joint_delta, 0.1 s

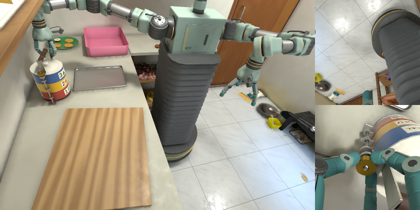R joints 66 120 -81 59 -107 104 92, 10 -808 207, 0 -1 -100, 100 -9 0, 22, tips 0 -20 146, 16 3 144, -14 15 145. L joints 102 32 -89 111 -116 114 -48, 438 114 237, 0 0 -100, 0 -100 0, 142, tips 0 82 147, 71 -41 147, -71 -41 147. Torso joints 361. Base. Camera 987 -434 732, -70 20 -69, 18 98 10

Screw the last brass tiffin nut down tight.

R499499501497500501501504t500497500i502502500m496500500 B500500500
